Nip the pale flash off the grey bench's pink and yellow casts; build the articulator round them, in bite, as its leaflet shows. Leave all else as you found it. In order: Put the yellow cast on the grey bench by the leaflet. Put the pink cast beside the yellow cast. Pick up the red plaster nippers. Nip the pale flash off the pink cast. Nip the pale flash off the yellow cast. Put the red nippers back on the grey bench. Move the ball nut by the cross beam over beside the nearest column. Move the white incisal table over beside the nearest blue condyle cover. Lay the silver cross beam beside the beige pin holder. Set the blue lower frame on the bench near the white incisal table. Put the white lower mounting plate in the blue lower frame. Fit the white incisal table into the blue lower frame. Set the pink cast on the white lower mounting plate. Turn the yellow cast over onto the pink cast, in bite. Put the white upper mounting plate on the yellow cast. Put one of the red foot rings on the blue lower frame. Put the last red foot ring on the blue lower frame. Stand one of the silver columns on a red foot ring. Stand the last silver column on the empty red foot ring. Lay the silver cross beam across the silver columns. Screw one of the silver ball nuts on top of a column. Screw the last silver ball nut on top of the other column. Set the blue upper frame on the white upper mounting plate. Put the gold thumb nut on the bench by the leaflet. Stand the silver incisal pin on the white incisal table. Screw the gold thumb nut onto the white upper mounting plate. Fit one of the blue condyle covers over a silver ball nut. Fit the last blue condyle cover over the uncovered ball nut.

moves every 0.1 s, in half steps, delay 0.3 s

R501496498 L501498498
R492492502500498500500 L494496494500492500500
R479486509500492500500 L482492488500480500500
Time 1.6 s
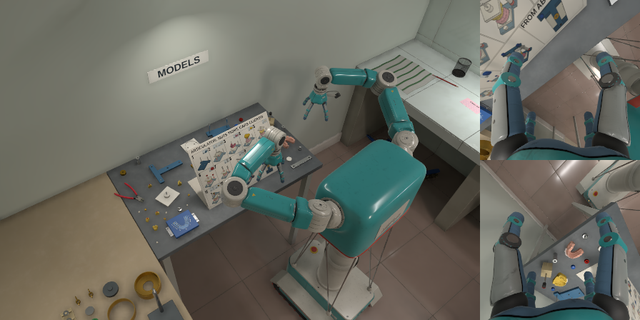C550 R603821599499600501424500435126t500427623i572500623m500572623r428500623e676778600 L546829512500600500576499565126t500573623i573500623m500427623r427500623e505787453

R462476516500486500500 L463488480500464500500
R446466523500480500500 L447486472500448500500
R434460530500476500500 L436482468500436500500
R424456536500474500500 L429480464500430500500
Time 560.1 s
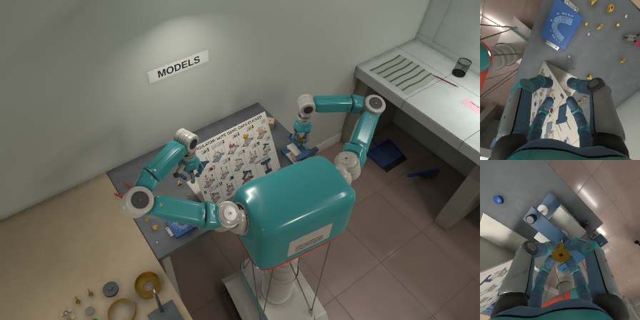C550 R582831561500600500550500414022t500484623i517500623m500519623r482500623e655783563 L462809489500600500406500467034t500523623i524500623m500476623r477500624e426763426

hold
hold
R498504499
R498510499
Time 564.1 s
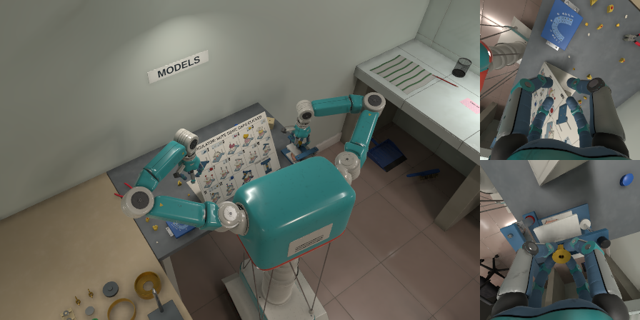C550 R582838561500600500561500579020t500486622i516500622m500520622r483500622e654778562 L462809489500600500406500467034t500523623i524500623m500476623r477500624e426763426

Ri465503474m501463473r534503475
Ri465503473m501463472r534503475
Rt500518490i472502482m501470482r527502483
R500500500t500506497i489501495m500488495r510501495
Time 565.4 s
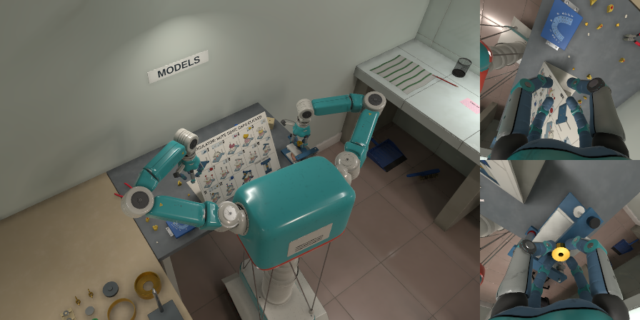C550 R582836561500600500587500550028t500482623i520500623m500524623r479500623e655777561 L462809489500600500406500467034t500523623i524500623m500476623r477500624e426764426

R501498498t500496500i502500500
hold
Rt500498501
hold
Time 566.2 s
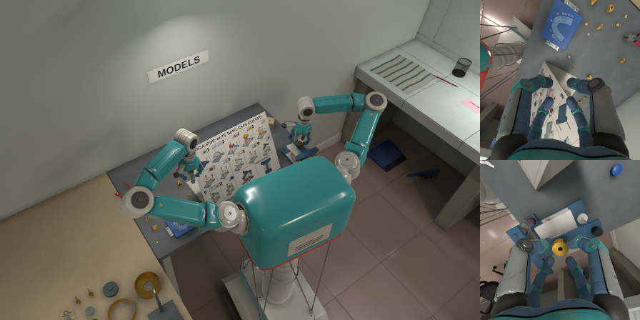C550 R582834561500600500563500578031t500477623i522500623m500522623r478500623e655777561 L462809489500600500406500467034t500523623i524500623m500476623r477500624e426764426

R500498500498392499500t500508497i488500495m500488495r512500495
R500498500500390500500t500502500i497500500m500497500r503500500
R501498498499392502500t500507497i490500495m500489495r511500495e500504500
R501498498497392501500t500513493i482500489m500482489r518500489
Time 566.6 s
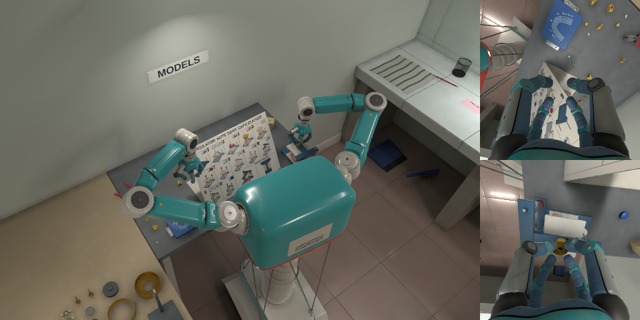C550 R582834561500600500497500600019t500484623i517500623m500516623r484500623e655778561 L462809489500600500406500467034t500523623i524500623m500476623r477500624e426763426

R501498498500392500500t500498502i503500502m500503502r497500502
R501498498500392500500t500494503
R501498498500392500500
R500496500499392502500
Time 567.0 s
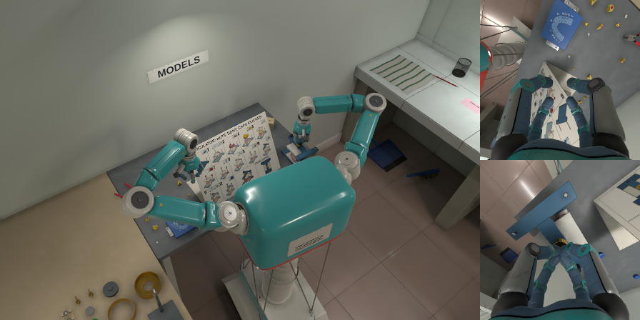C550 R582834561500600500425500566001t500492620i506500619m500507619r494500619e655779562 L462809489500600500406500467034t500523623i524500623m500476623r477500624e426763426

R500498500498390499500e499502502
R501498498498392499500m500501500r499500500
R501498498500392500500
R501498498499392502500
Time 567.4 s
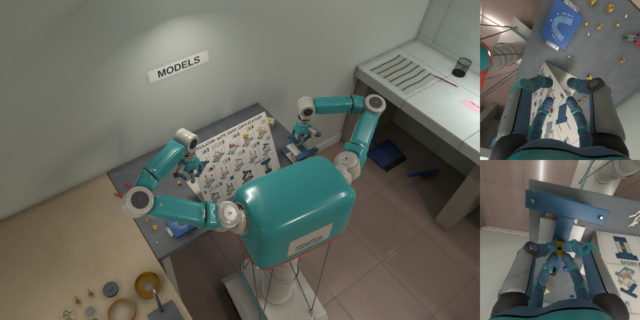C550 R582834561500600500400500491014t500486623i514500623m500514623r486500623e655782562 L462809489500600500406500467034t500523623i524500623m500476623r477500624e426763426

R501498498499392502500
R500498500500392500500
R501498498500390500500
R501496498500390500500e497504501
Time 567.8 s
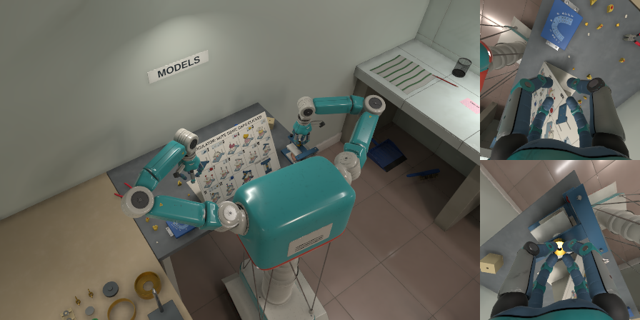C550 R582834561500600500437500422015t500486623i514500623m500514623r486500623e655783563 L462809489500600500406500467034t500523623i524500623m500476623r477500624e426763426

R501498498498392499500
R501496498498392499500
R500498500499392502500
R500498500499392502500e502506501
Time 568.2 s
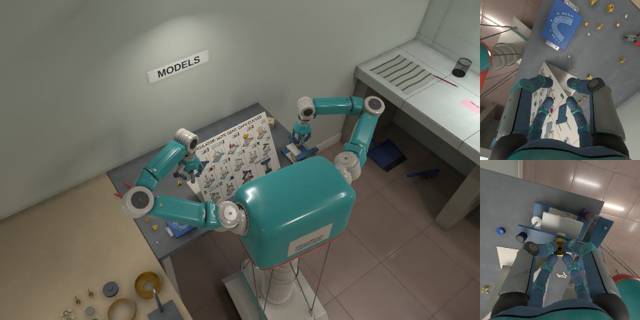C550 R582834561500600500514500401015t500486623i514500623m500514623r486500623e655785563 L462810489500600500406500467034t500523623i524500623m500476623r477500624e426764426

R501500498500416500500
R501506498500458500500
R501512498
R501512498
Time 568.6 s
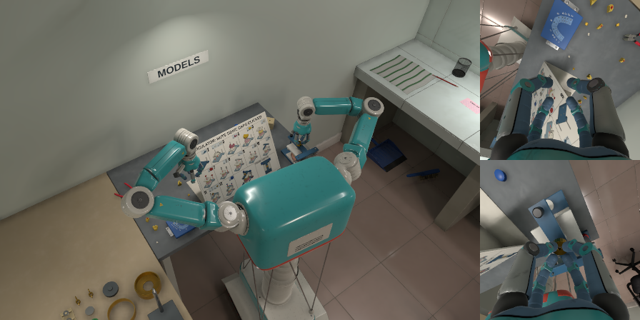C550 R582834561500600500580500440015t500486623i514500623m500514623r486500623e655787564 L462809489500600500406500467034t500523623i524500623m500476623r477500624e426764426

R501514498500526500500
R501514498500570500500
R501514498500600500500
R501514498500610500500
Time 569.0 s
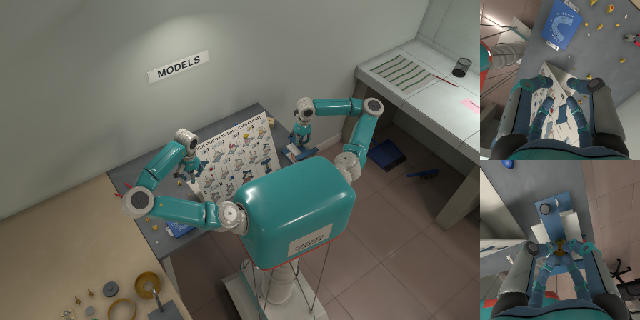C550 R582835561500600501585500447015t500486623i514500623m500514623r486500623e655788564 L462809489500600500406500467034t500523623i524500623m500476623r477500624e426763426

R500514500500612500500i501500501m500500501e501492498
R500514500500612500500
R501514498500612500500
R503514499500612500500m500500502
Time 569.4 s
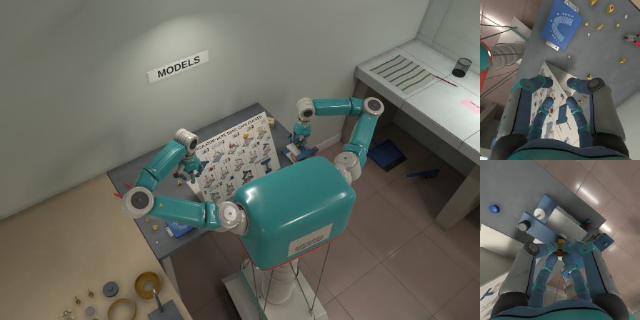C550 R582835561500600501530501405015t500486623i514500622m500514622r485500623e655787564 L462810489500600500406500467034t500523623i524500623m500476623r477500624e426763426

R502514501500612500500i501500502
R502514501500614500500r501500500
R503514499500614500500m500501502
R503514499500612500500e502492496
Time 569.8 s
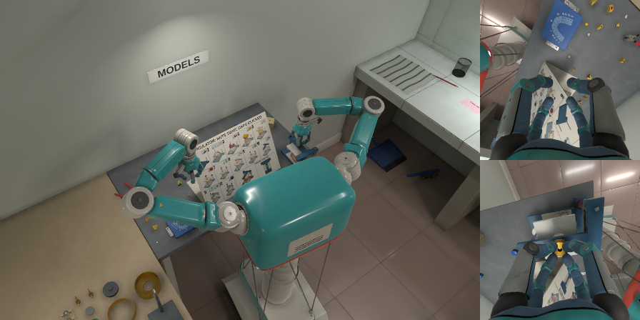C550 R582835561500600500451500413014t500486623i514500622m500514622r486500623e655785563 L462810489500600500406500467034t500523623i524500623m500476623r477500624e426764426

R503514499501612498500m500502502
R503514499501612498500
R503514499501612498500i502500502
R504514497499612497500
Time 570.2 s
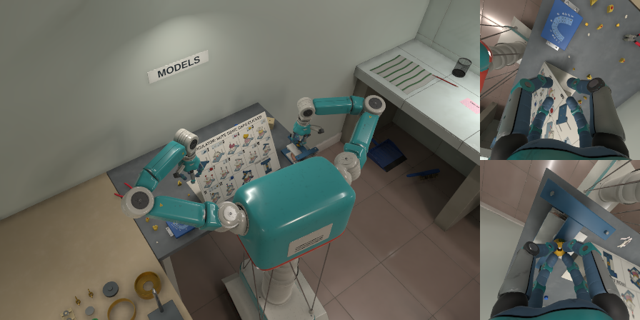C550 R582835561499600500403499477014t500486623i514500623m500513623r486500623e655783563 L462810489500600500406500467034t500523623i524500623m500476623r477500624e426764426

R502514496498612499500
R501516498500614500500i503500501r500500499e498494499
R503516499499614497500
R504514497499612497500m500503501
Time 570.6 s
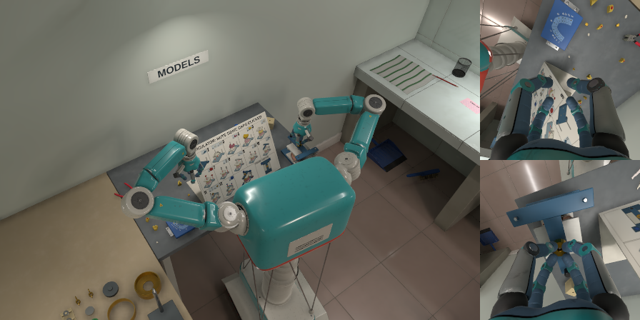C550 R582835561500600500417499556014t500486623i513500623m500514623r486500624e655782562 L462809489500600500406500467034t500523623i524500623m500476623r477500624e426764426

R504514497498612499500i505500502m500503502
R502514496498612499500r502500500
R502514496498612499500m500503502
R502514496498612499500i506500503m500504502e498494499
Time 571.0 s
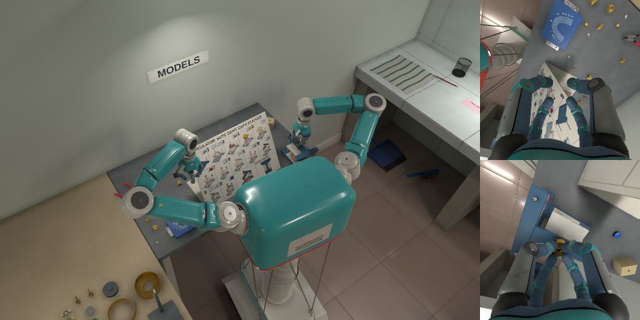C550 R582835561500600501484499599014t500486623i512500622m500513623r485500623e655780562 L462810489500600500406500467034t500523623i524500623m500476623r477500624e426763426

R502514496498612499500e498492499
R502514496498612499500i507500503m500504503r503500499e496496500
R502514496498588499500
R500514496497546501500
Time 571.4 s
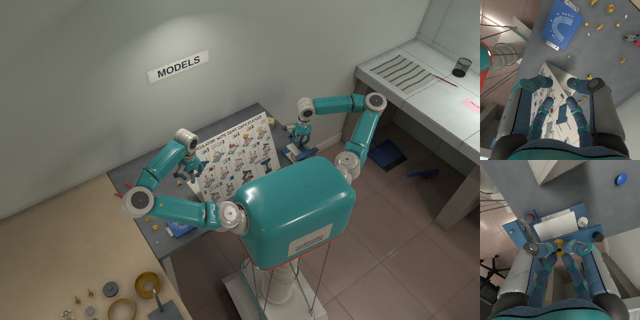C550 R582835561500600501562499579014t500486623i512500622m500514622r485500624e655778561 L462809489500600500406500467034t500523623i524500623m500476623r477500624e426763426

R499514497i508500503
Rr503500499
Ri508500504m500505503r504500499
R499508497i508500504
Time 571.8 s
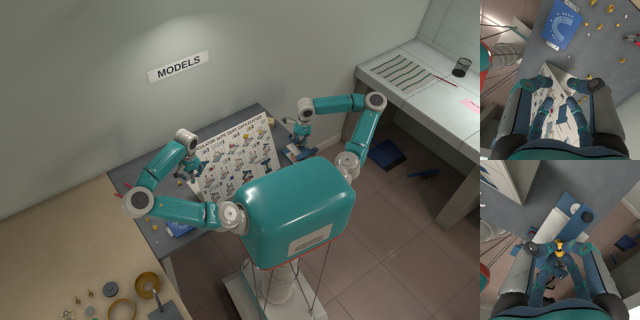C550 R582835561500600501592500540014t500486623i513500622m500514623r485500623e655777561 L462809489500600500406500467034t500523623i524500623m500476623r477500624e426764426

R499496497
R499492497498476499500i509500503
R501494498500432500500i504500501m500502501r501500499
R501496498499402502500i497500498m500498498r499500500
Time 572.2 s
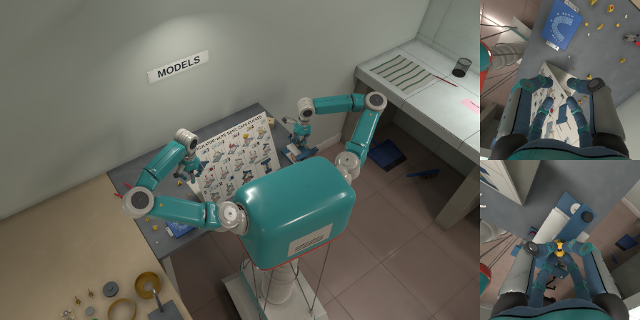C550 R582835561500600501592500539015t500486623i514500623m500514623r486500624e655777561 L462809489500600500406500467034t500523623i524500623m500476623r477500624e426764426

R501496498497394501500i494500498m500497498r498500501
R500498500498392499500i495500498
R500498500500390500500e499504502
R501498498499390502500r499500500
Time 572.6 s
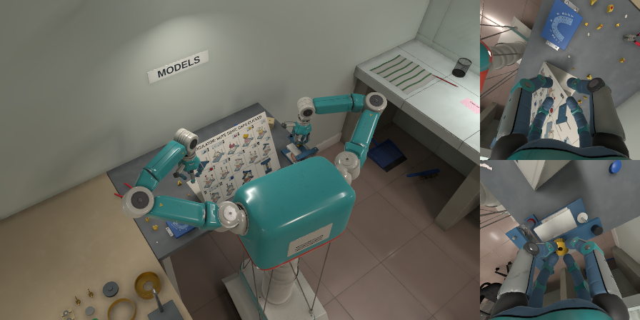C550 R582834561500600500559500581017t500486623i518500625m500516624r488500623e655778561 L462809489500600500406500467034t500523623i524500623m500476623r477500624e426764426

R501496498499390502500
R501498498500390500500
R500500500498390499500
R501498498498390499500e499504502
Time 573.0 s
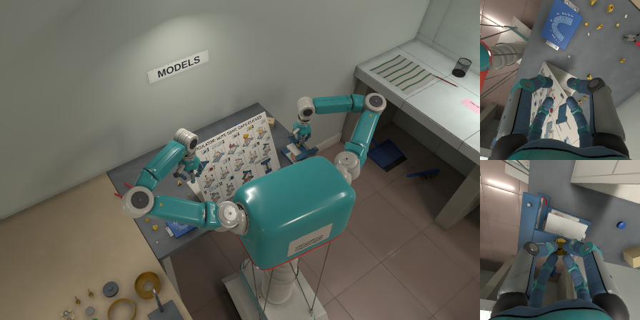C550 R582834561500600500482500598016t500486623i515500623m500515623r486500623e655779562 L462809489500600500406500467034t500523623i524500623m500476623r477500624e426763426

R501498498500390500500
R501496498499390502500
R501498498497390501500
R500498500500390500500
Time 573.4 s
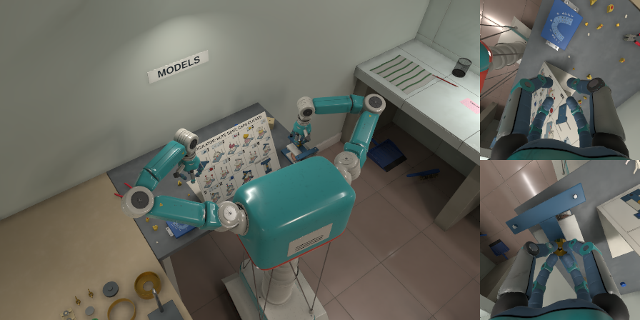C550 R582834561500600500415500553016t500486623i515500623m500515623r486500623e655781562 L462810489500600500406500467034t500523623i524500623m500476623r477500624e426763426

R500498500500390500500e501508503
R501498498500390500500
R501498498500392500500
R501498498498390499500
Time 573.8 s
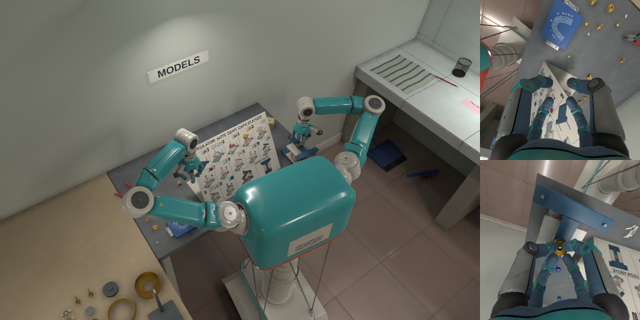C550 R582834561500600500403500474016t500486623i515500623m500515623r486500623e655784563 L462809489500600500406500467034t500523623i524500623m500476623r477500624e426764426

R501498498498390499500e499504502
R501498498499390502500
R501498498499390502500
R501498498500390500500
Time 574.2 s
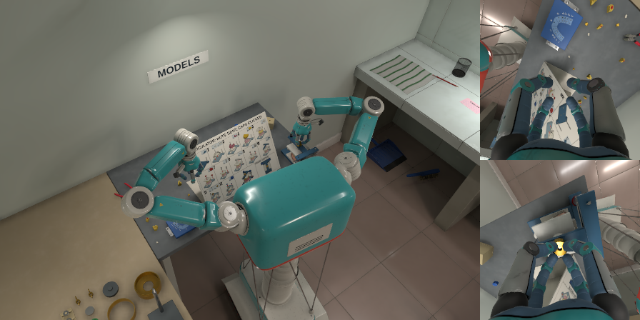C550 R582834561501600500453500412016t500486623i515500623m500515623r486500623e655786563 L462809489500600500406500467034t500523623i524500623m500476623r477500624e426764426

R500498500500392500500
R500498500498390499500e496506503
R501498498497390501500
R501500498499414502500
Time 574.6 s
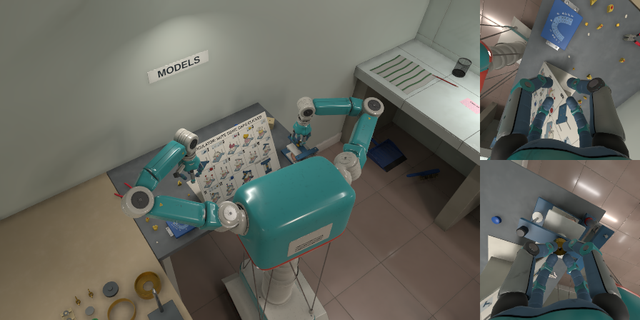C550 R582834561500600500533500406016t500486623i515500623m500515623r486500623e655787564 L462809489500600500406500467034t500523623i524500623m500476623r477500624e426763426

R501506498500458500500
R501510498
R501514498
R502516501500526500500i499500500
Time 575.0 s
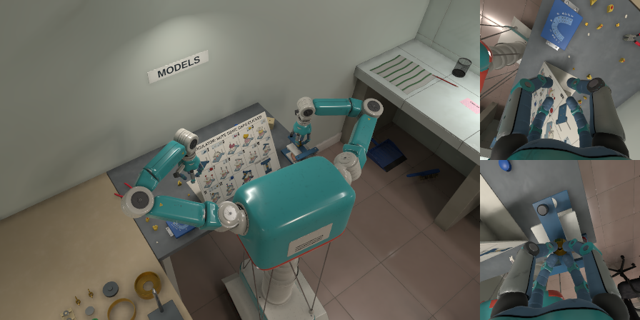C550 R582834561500600500585500448016t500486623i515500623m500515623r486500623e655789564 L462809489500600500406500467034t500523623i524500623m500476623r477500624e426763426

R502516501500570500500
R502514501500600500500i498500500
R503514499498610499500e501496498
R503514499498612499500e501496498
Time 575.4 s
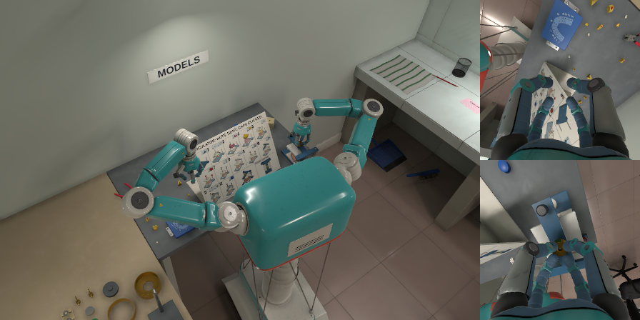C550 R582835561500600501578501438016t500486623i515500623m500515623r486500622e655790564 L462809489500600500406500467034t500523623i524500623m500476623r477500624e426763426

R503514499501614498500i498500501r499500502e498494499
R503514499501614498500
R503514499500612500500i497500501
R503516499498612499500
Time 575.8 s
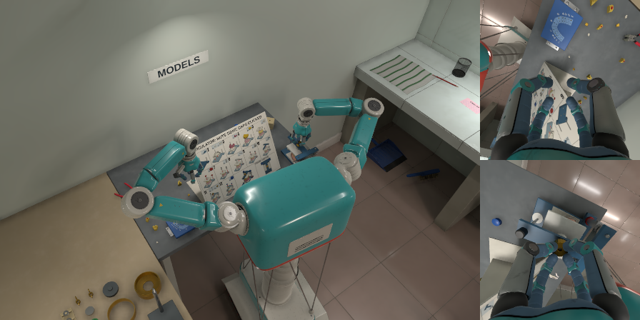C550 R582835561500600501510501400016t500486623i515500623m500515623r486500622e655788564 L462810489500600500406500467034t500523623i524500623m500476623r477500624e426763426

R502516501498612499500
R500516500498612499500i498500500
R502516501500614500500e501496498
R503516499500614500500e499494497
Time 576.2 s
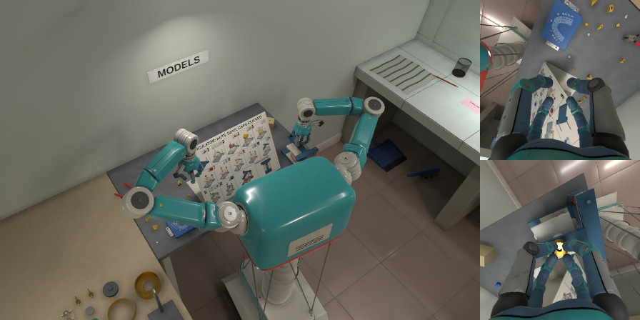C550 R582835561500600501434500425016t500486623i514500623m500515623r485500623e655786563 L462809489500600500406500467034t500523623i524500623m500476623r477500624e426763426

R503516499500612500500r500500501e504496497
R502516501498612499500e500500500
R503516499498612499500e496498500
R503516499498612499500
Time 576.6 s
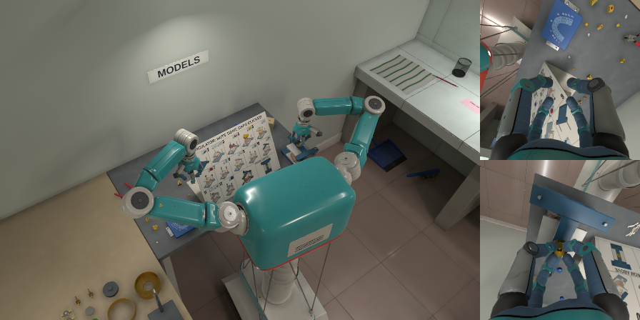C550 R582835561499600501400500498016t500486623i514500623m500515623r485500623e655784563 L462810489500600500406500467034t500523623i524500623m500476623r477500624e426763426

R503516499498614499500
R503516499498614499500
R503516499499612497500
R503516499501612498500r501500501
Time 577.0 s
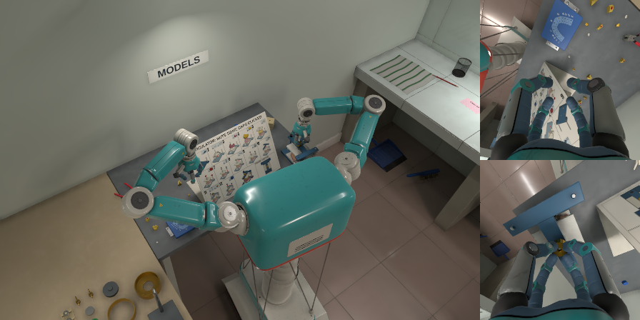C550 R582835561499600501430499571016t500486623i514500623m500515623r485500623e655782562 L462809489500600500406500467034t500523623i524500623m500476623r477500624e426763426

R503516499500612500500e501496498
R504516497500612500500i499500500e504494497
R504516497498614499500e501496498
R501516498498614499500
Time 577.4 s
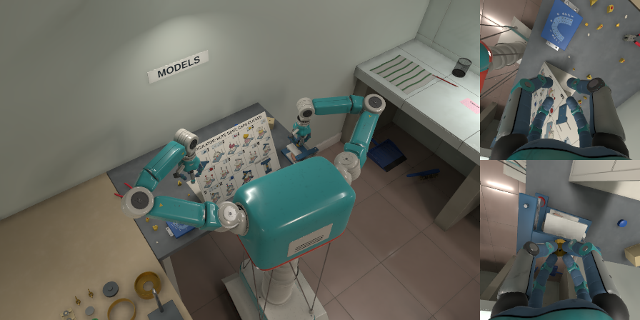C550 R582835561500600501505499600016t500486623i514500623m500515623r485500623e655781562 L462809489500600500406500467034t500523623i524500623m500476623r477500624e426763426

R501516498500612500500
R501516498500588500500
R501516498500544500500
R501516498498514499500
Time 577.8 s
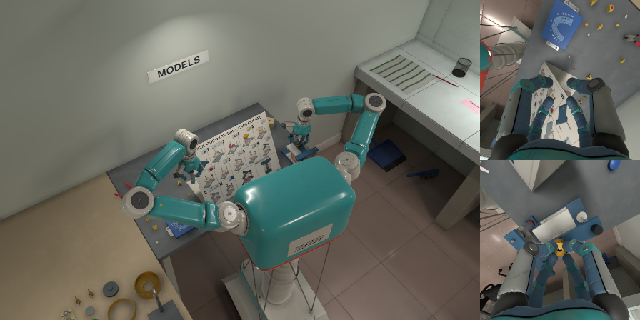C550 R582835561500600501577499564016t500486623i514500623m500515623r486500623e655779562 L462809489500600500406500467034t500523623i524500623m500476623r477500624e426764426

hold
hold
R501514498
R501504498
